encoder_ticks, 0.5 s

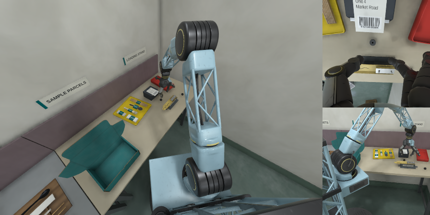R joints -2 39 2 95 -1 46 49, 767 42 110, 1 0 -100, 71 -71 0, 69, tips 0 -48 176, 30 123 158, 0 45 179, -30 123 158. Torso joints 472. Camera 16 191 819, 63 -10 -77, -15 -99 0
2025,2486,2068,3134,2032,2567,2610,69,0,-48,176,30,123,158,0,45,179,-30,123,158,472

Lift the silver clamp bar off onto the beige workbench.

2094,2469,2065,3181,2037,2538,2536,96,0,-61,176,30,125,157,0,58,179,-30,125,157,472
